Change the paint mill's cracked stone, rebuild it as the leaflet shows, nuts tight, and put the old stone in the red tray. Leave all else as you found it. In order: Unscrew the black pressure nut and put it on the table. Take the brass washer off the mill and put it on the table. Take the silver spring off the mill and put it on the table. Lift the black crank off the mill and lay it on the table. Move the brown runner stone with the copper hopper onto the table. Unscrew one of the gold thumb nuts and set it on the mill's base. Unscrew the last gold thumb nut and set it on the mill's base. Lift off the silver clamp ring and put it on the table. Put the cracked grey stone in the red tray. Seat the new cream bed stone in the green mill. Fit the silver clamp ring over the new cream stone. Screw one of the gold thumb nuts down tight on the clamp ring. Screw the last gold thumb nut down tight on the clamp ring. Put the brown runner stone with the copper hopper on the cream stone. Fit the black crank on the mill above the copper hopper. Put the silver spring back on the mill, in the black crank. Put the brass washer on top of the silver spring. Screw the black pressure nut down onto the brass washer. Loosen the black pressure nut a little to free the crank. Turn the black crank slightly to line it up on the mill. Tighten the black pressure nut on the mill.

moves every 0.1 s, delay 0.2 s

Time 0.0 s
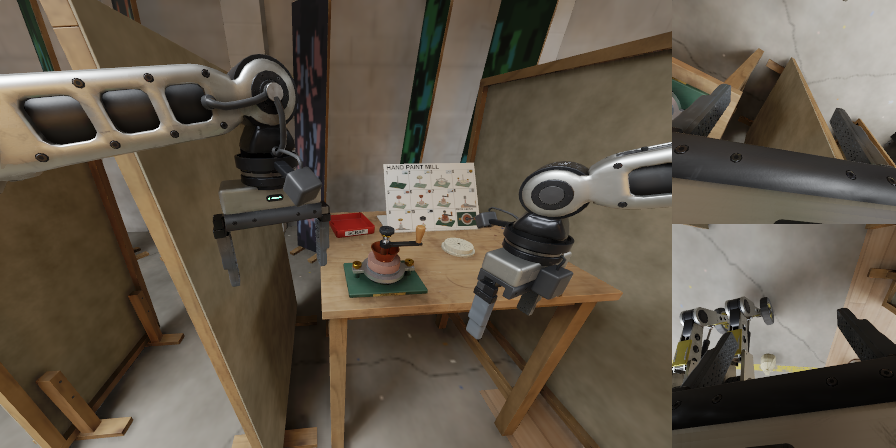C525 R566575318500600500593500538110e608494265 L480551318500600500407500462110e424509275 E478525

hold
B500500498
B500500491
B500500482
B500500474
R501500500 L501500500 B500500466
B500500458
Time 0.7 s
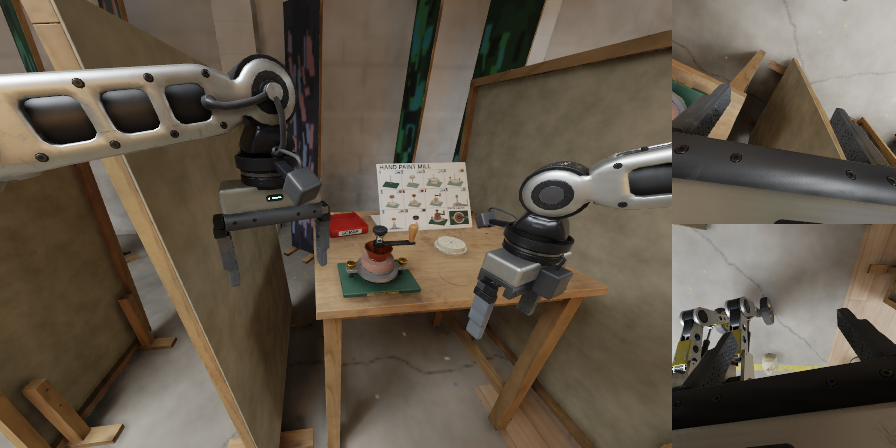C525 R566575318500600500593500538110e608494265 L480551318500600500407500462110e424509275 E478525

B500500450
B500500443
R500500499 B500500437
B500500432
L501500500 B500500428
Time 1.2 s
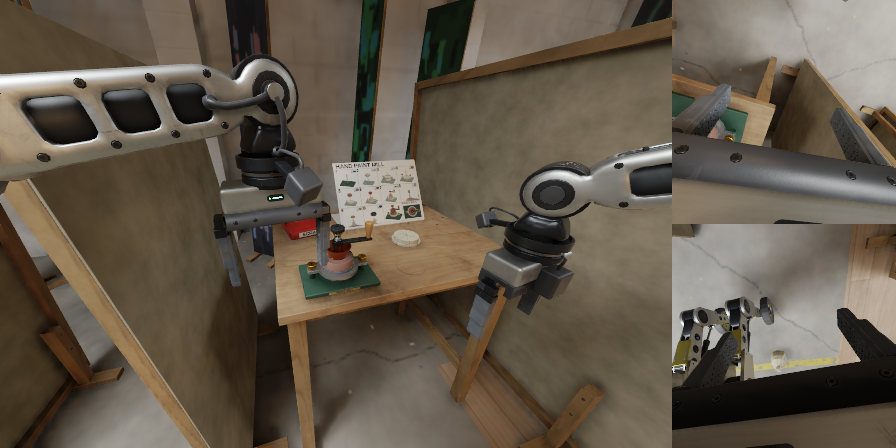C525 R566575318500600500593500538110e608494265 L481551318500600500407500462110e425509275 E478525

R501500500 B500500424
B500500421
B500500419
B500500419
B500500419
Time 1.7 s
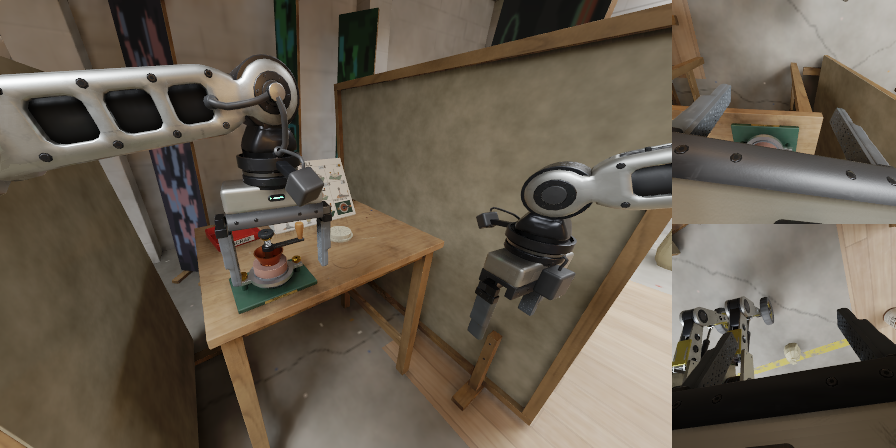C525 R567575318500600500593500538110e608494265 L481551318500600500407500462110e425509275 E478525

B500500419
B500500421
B500500424
B500500428
B500500433
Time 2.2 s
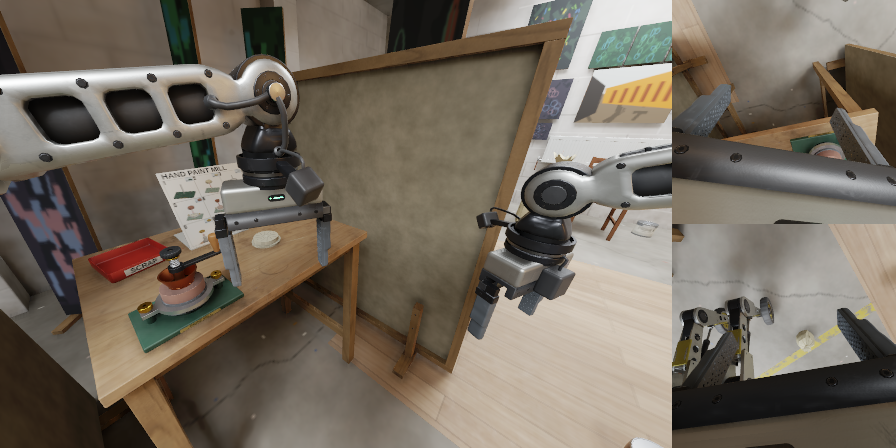C525 R566575318500600500593500538110e608494265 L481551318500600500407500462110e425509275 E478525

B500500438
B500500444
B500500451
R499500500 L499500500 B500500459
B500500467
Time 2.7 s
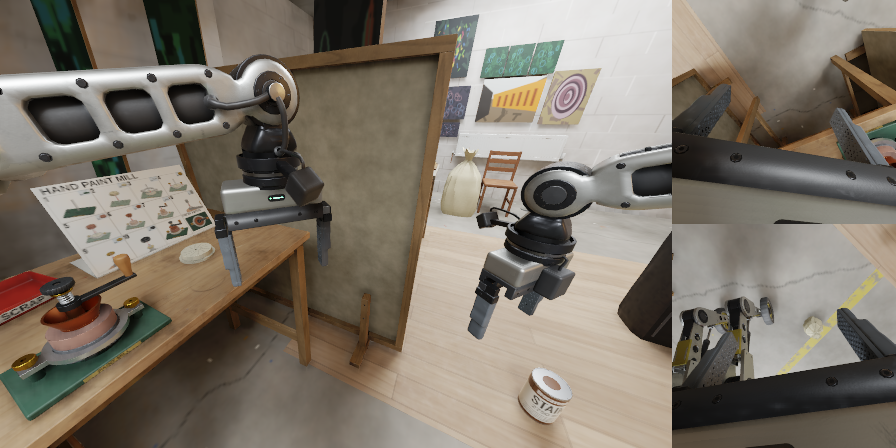C525 R566575318500600500593500538110e608494265 L481551318500600500407500462110e425509275 E478525

B500500475
B500500483
R499500501 L499500500 B500500492
B503500498
B512500500
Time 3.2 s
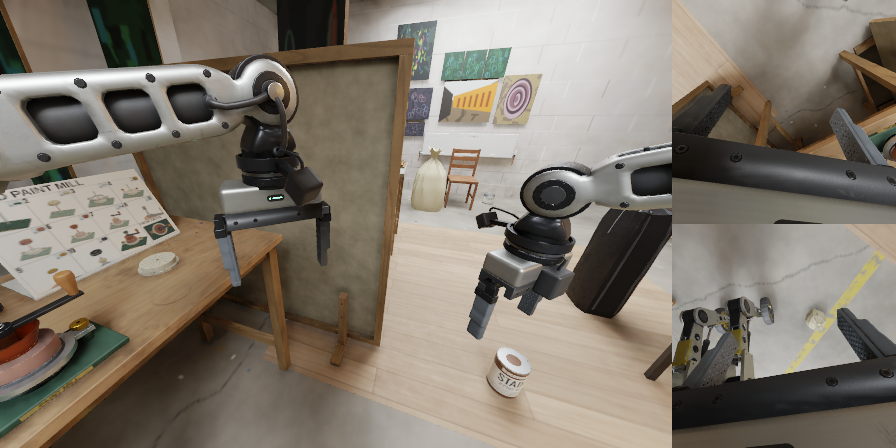C525 R566575318500600500593500538110e608494265 L480551318500600500407500462110e424509275 E478525

B523500500
B533500500
B542500501
B550500501
B557500500
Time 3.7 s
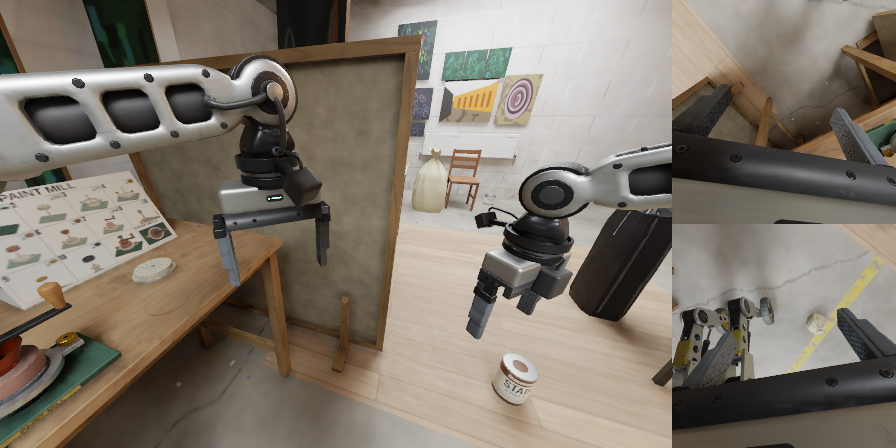C525 R566575318500600500593500538110e608494266 L480551318500600500407500462110e424509275 E478525

B562500500
B565500500
B567500500
B567500500
B565500501
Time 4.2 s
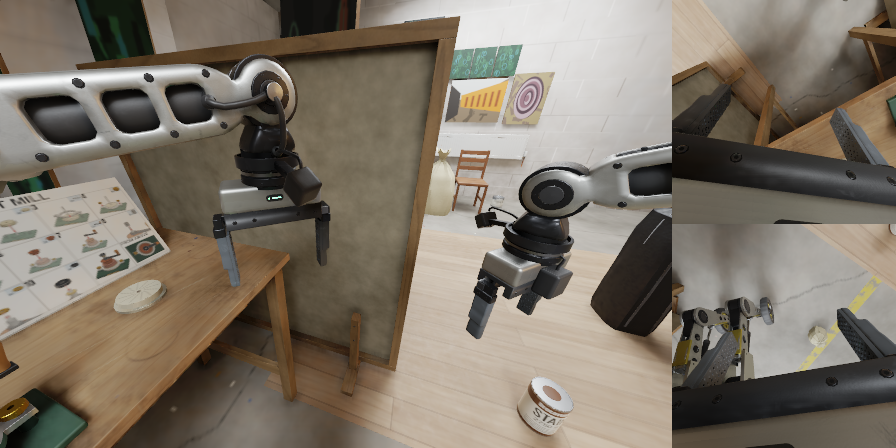C525 R566575318500600500593500538110e608494265 L480551318500600500407500462110e424509275 E478525

B561500501
B556500500
B549500500
B541500500
B532500500
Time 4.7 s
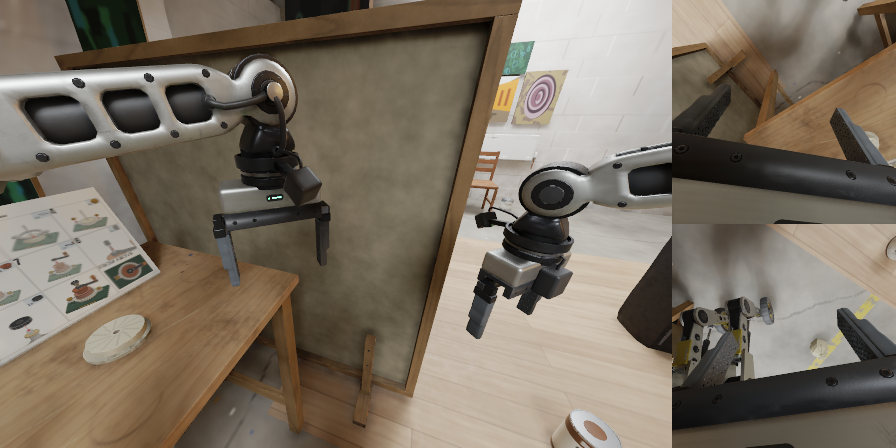C525 R566575318500600500593500538110e608494265 L480551318500600500407500462110e424509275 E478525

B522500500
B512500500
B503500504
B499500514
B499500528
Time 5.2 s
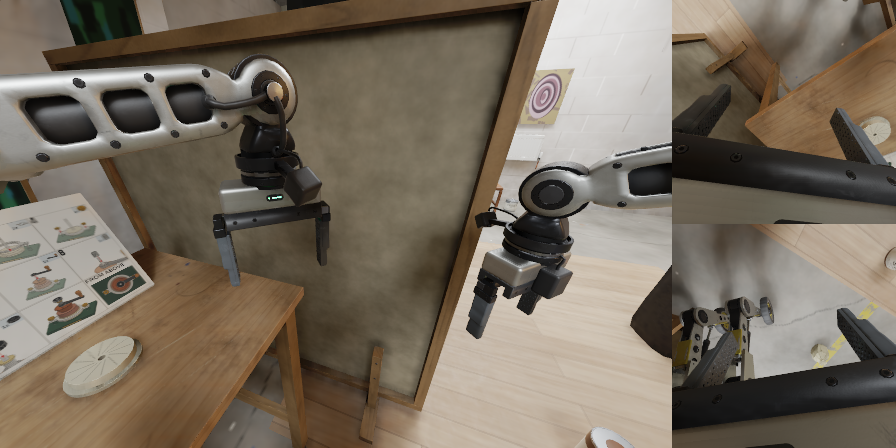C525 R566575318500600500593500538110e608494265 L480551318500600500407500462110e424509275 E478525

L499500500 B500500542
R499500501 B501500553
L499500500 B501500562
R499500500 L499500500 B501500569
B500500572
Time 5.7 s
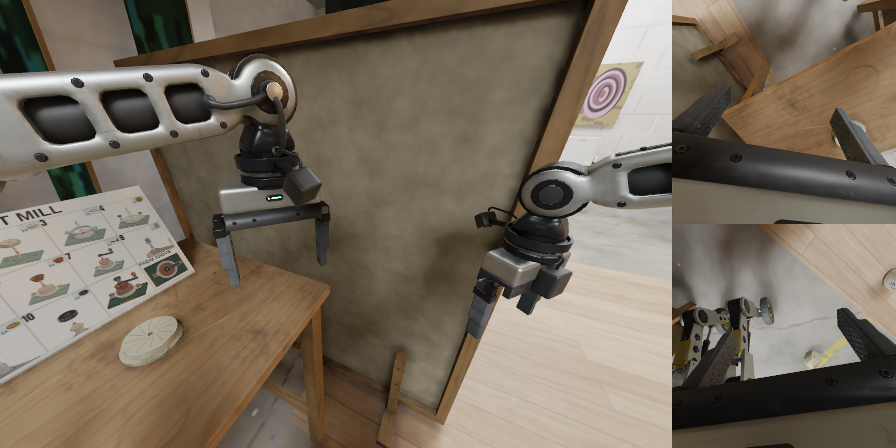C525 R566575318500600500593500538110e608494266 L480551318500600500407500462110e424509275 E478525

B500500571
R500500500 B500500568
B500500562
B500500552
B500500540
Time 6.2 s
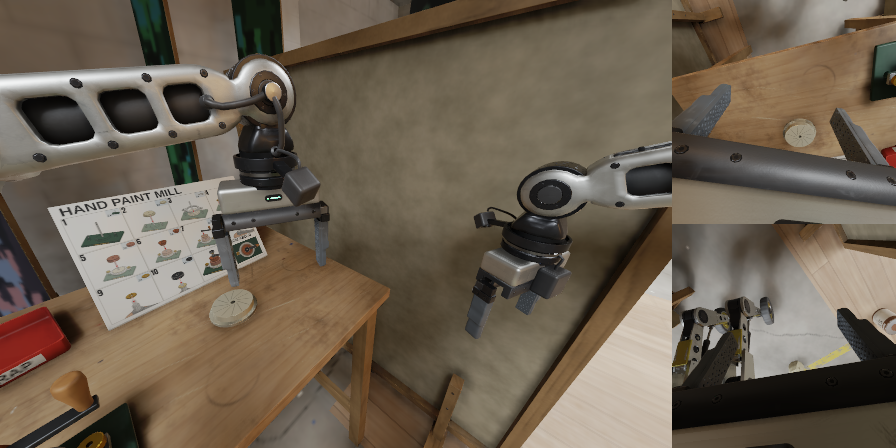C525 R566575318500600500593500538110e608494266 L480551318500600500407500462110e424509275 E478525

R501500499 B500500527
L501500500 B500500512
hold
R501500500
hold
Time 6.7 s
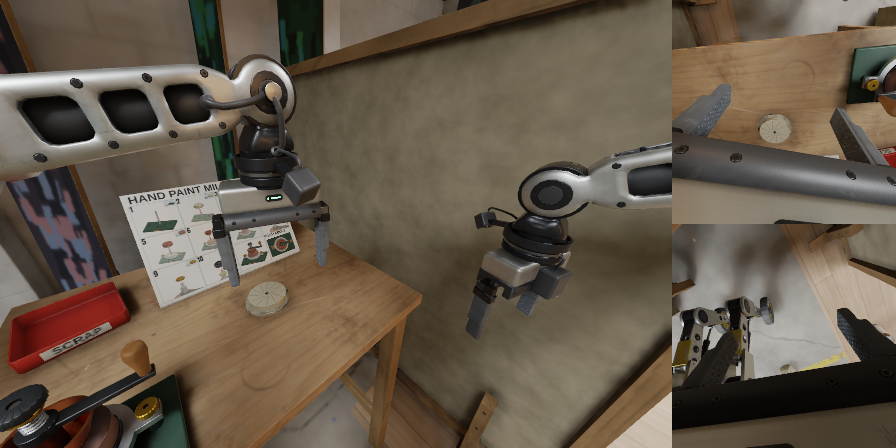C525 R566575318500600500593500538110e608494266 L480551318500600500407500462110e424509275 E478525

L500500500
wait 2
E505502
E525509
E556521
E590533
E615543
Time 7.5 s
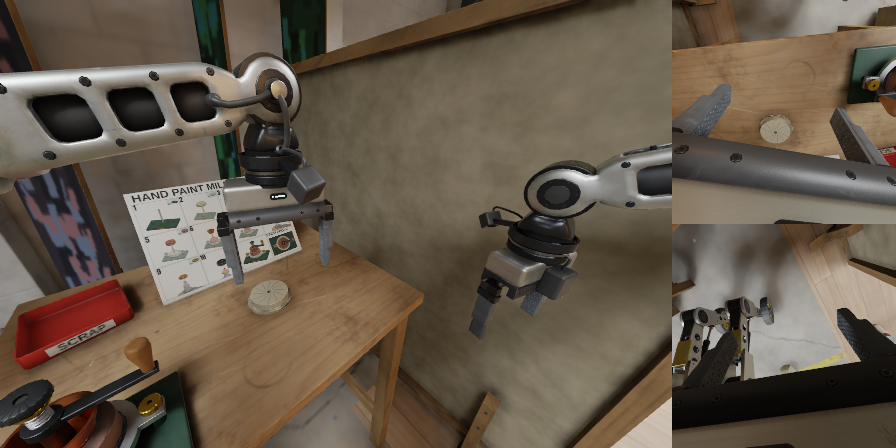C526 R571575315500600500595500532110e610494259 L485550319500600500405500468110e427509279 E481526

E626547
E620545
E598536
E563523
hold
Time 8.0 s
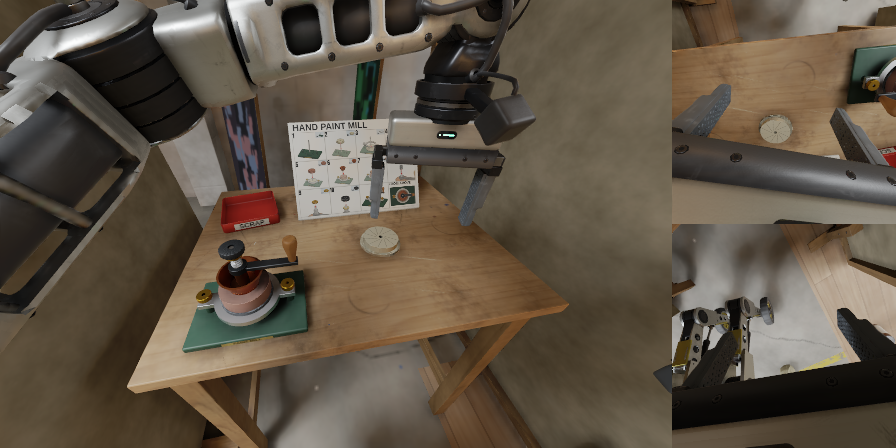C539 R607570260500600500596500473110e607489193 L539546313500600500404500527110e468504313 E516539

hold
hold
hold
hold
hold
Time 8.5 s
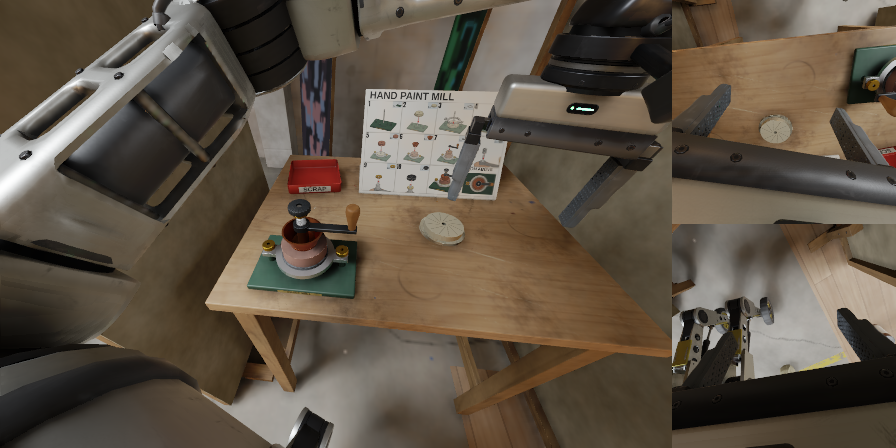C542 R610569243500600500591500458110e600488176 L552545306500600500409500542110e482503317 E525542

L495501502
L488502504
L478503508500501500500
L468505512500501500460
L458507516500501500460
L450507518500501500460
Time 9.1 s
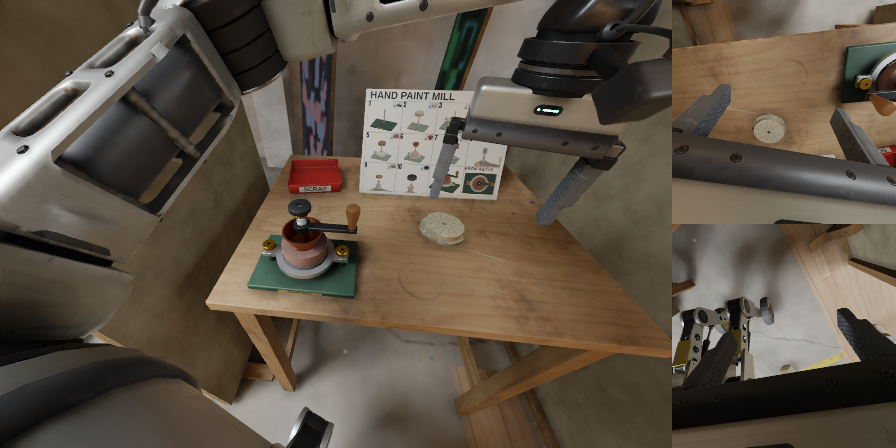C542 R610569243500600500591500458110e599488176 L542546309500600500410500543108e472504322 E525542

L446507519500502500477
L445508520499502501500e445509507
L445509520
L446508520500501501500
L446508520500502500500
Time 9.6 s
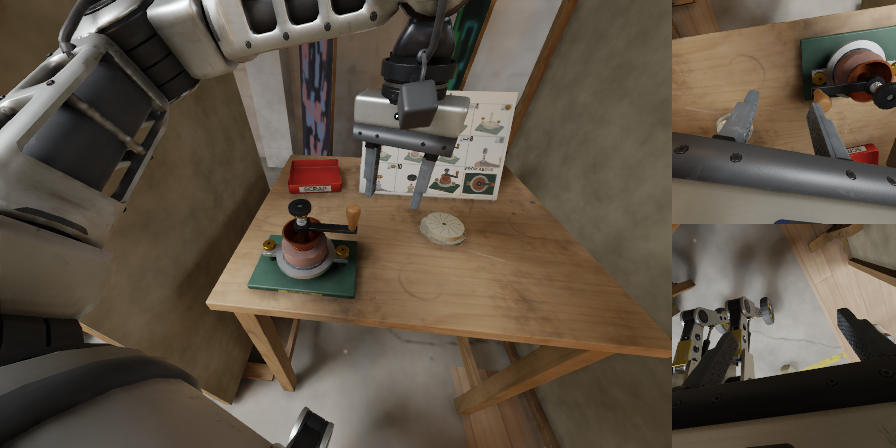C542 R610569243500600500591500458110e600488176 L514551320500600500411500545054e443510327 E525542

L448508519500502500500
L454507516500501501500
L464505513500501501500e468507488
L475504509
L485502506
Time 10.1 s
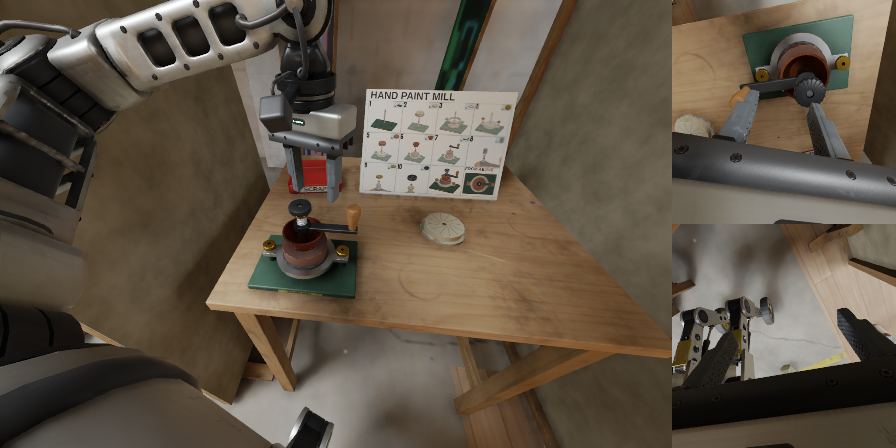C542 R610569243500600500591500458110e600488176 L488555329501600500412501548054e418517322 E525542

L493501503
hold
hold
L500505500
L500510500
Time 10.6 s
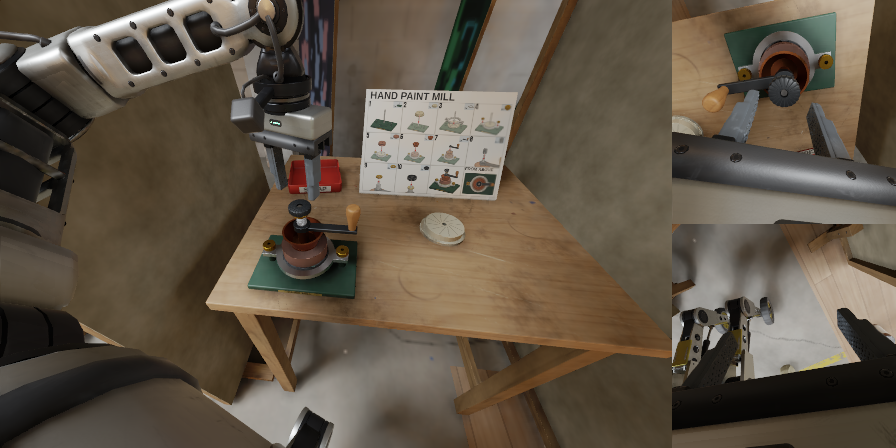C542 R610570243500600500591500458110e600488176 L484555331500600500412500548054e415518321 E525542

L500517500
L500521500
L500518500500501500500
L500512500
L500507500
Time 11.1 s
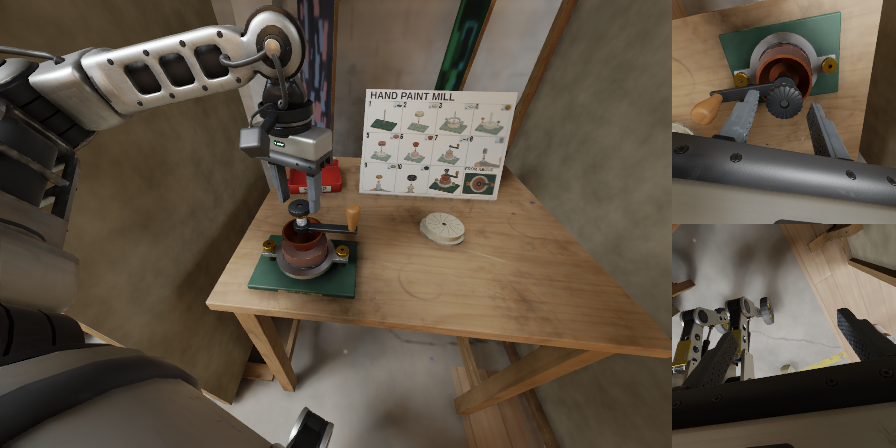C542 R610570243500600500591500458110e600488176 L484564331500600500413500548054e414522321 E525542

L500504500
hold
hold
hold
L500500500500500500470
hold
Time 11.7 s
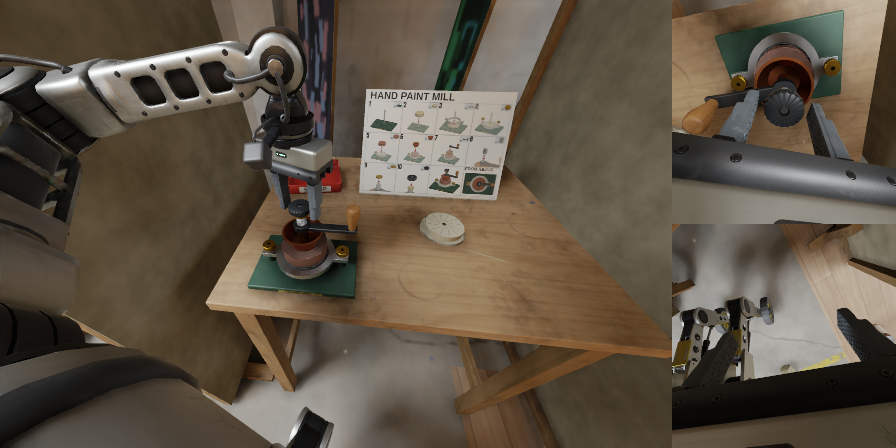C542 R610570243500600500591500458110e600488176 L484566331500600500413500549054e413523321 E525542

hold
hold
L500500500500487500500
L500500500500464500500
L500500500500448500500e501495499
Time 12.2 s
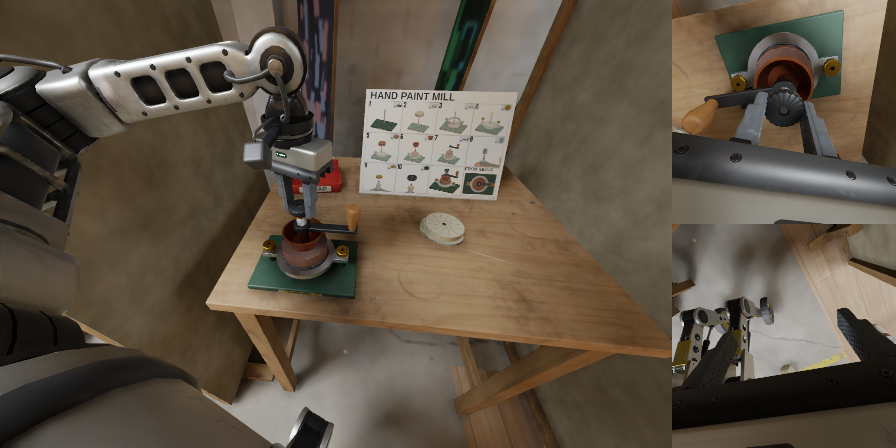C542 R610570243500600500591500458110e600488176 L484566331500600500412500547036e413523321 E525542

L500500500500442500500
L500500500500442500500
L501500500500442500500e500495499
L501500500500442500500
L501500500500442500500
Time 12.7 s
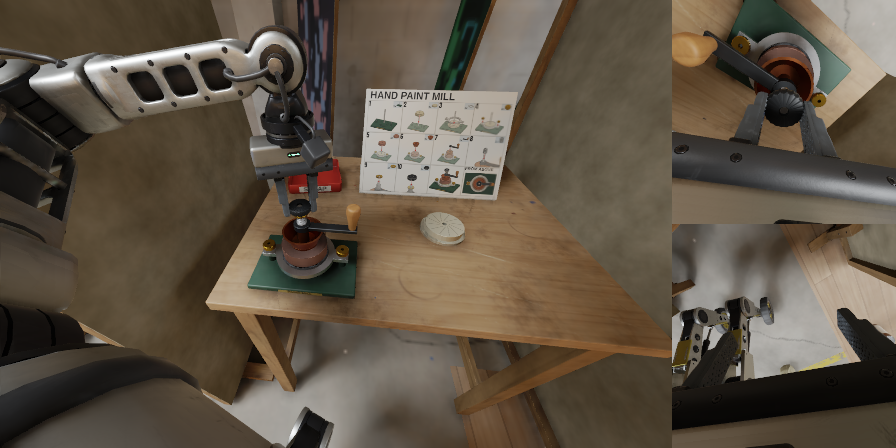C542 R610569243500600500591500458110e600488176 L484566331500600500412500452036e413520320 E525542

L501500500500442500500
L501500500500442500500e498494498
L501500500500443500500
L501500500500443500500
L501500500500442500500
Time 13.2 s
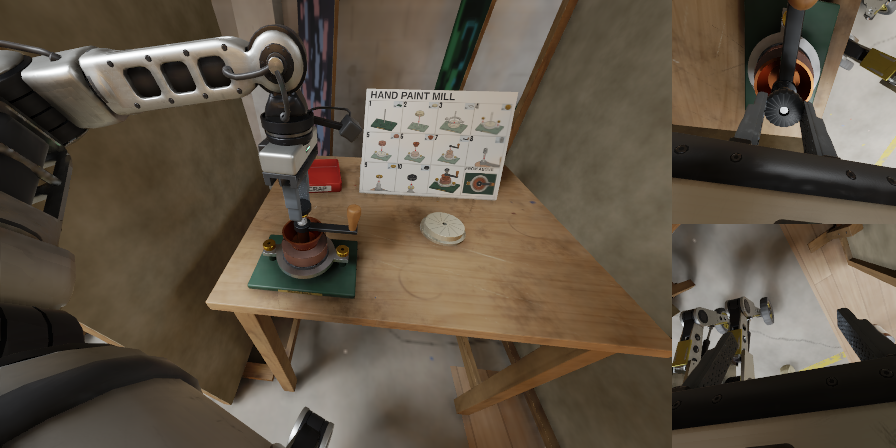C542 R610569243500600500591500458110e600488176 L484565331500600500502500400036e413518320 E525542

L501500501500442500500e500495499
L501500501500442500500
L501500501500442500500
L501500501500442500500e500493498
L501500501500442500500
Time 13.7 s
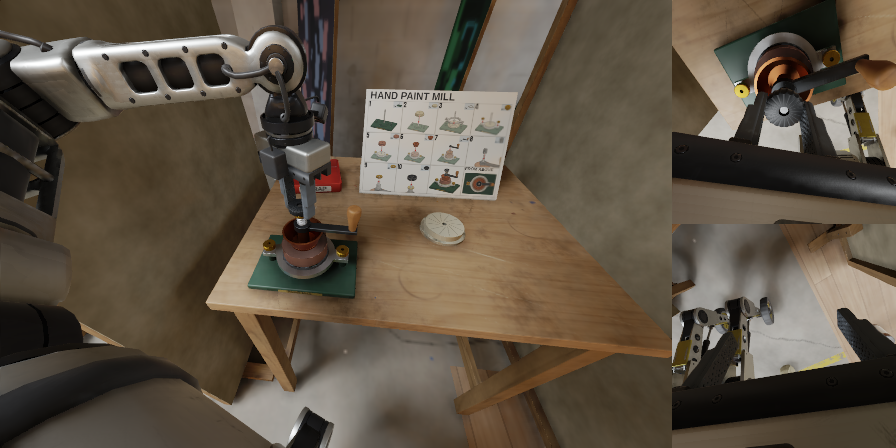C542 R610569243500600500591500458110e600488176 L484566331500600500589500455036e413517319 E525542

L500500501500442500500
L500500501500442500500
L500500501500442500500
L500500501500442500500e502495499
L500500501500452500500
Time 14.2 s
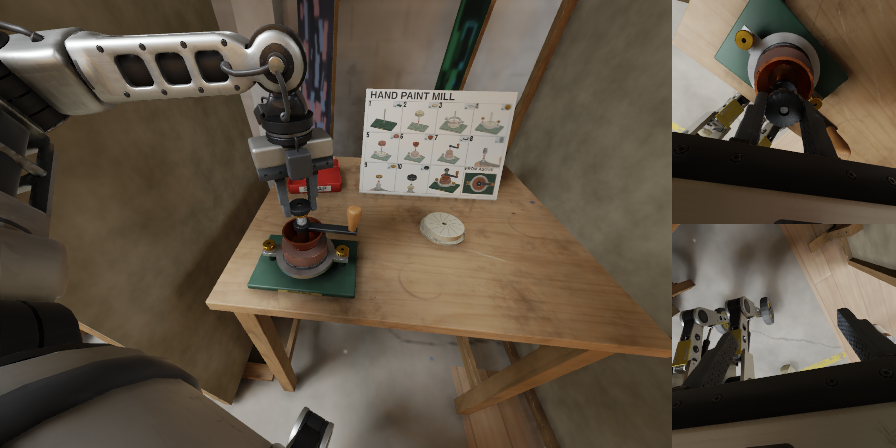C542 R610569243500600500591500458110e599488176 L484565331500600500581500558036e413514318 E525542

L500500501500470500500
L500500501500485500500
hold
hold
hold
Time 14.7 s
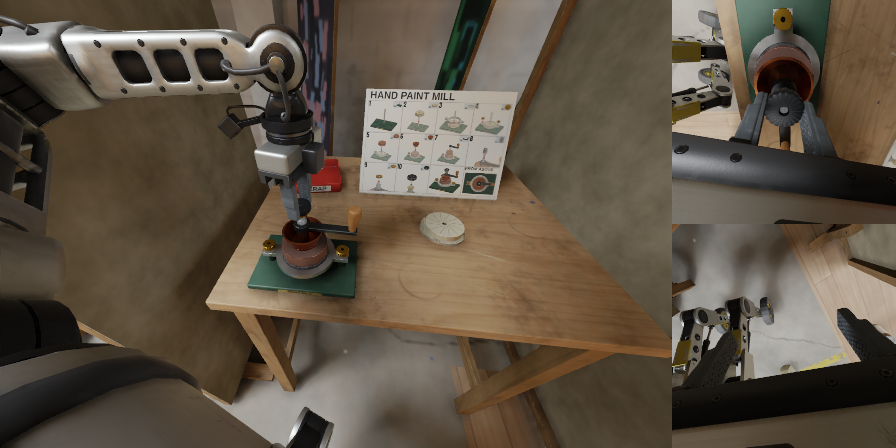C542 R610569243500600500591500458110e599488176 L484565331500600500533500595036e413513318 E525542

L500500501500500500512
hold
L500500500
hold
L500500499500514500500
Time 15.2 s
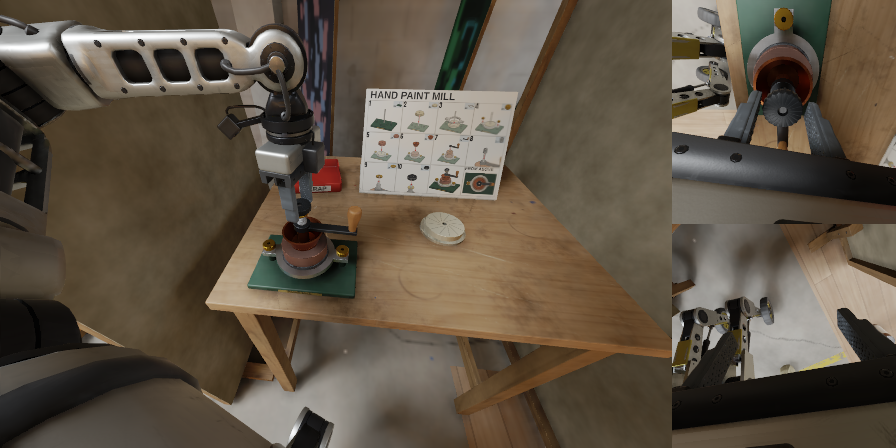C542 R610569243500600500591500458110e599488176 L484565331500600500532500595048e413513318 E525542

L500500500500537500500e501502501
L500500500500554500500
L500500500500559500500
L500500500500560500500e500503501
L500500500500560500500
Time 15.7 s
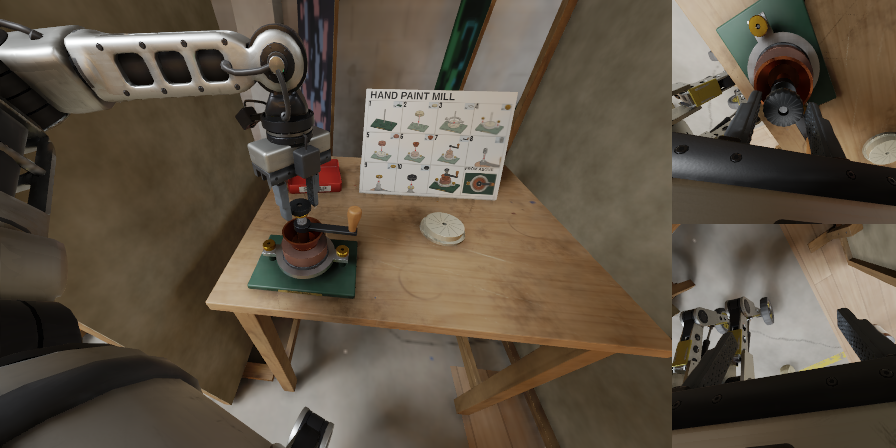C542 R610569243500600500591500458110e599488176 L484565331500600500586500552048e413515319 E525542

L500500500501559500500
L500500500500559500500
L500500500500560500500e501503501
L500500500500560500500
L500500500500560500500
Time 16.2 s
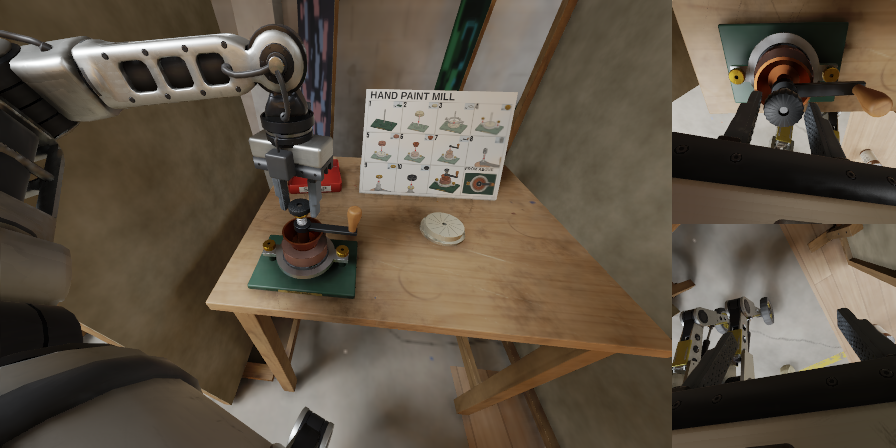C542 R610569243500600500591500458110e600488176 L484565331500600500583500445048e413517319 E525542

L500500500500560500500e500504501
L500500500500559500500
L500500500500559500500
L500501500500560500500e501503501
L500500500500560500500
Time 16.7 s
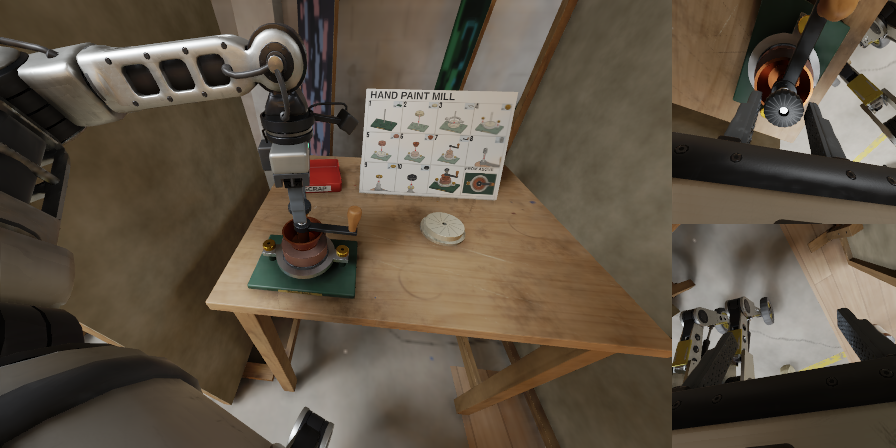C542 R610569243500600500591500458110e599488176 L484565331500600500487500401048e413519320 E525542

L500500500500559500500
L500500500500559500500e501503501
L500500500500560500500
L500500500500560500500
L500500500500560500500e502502501
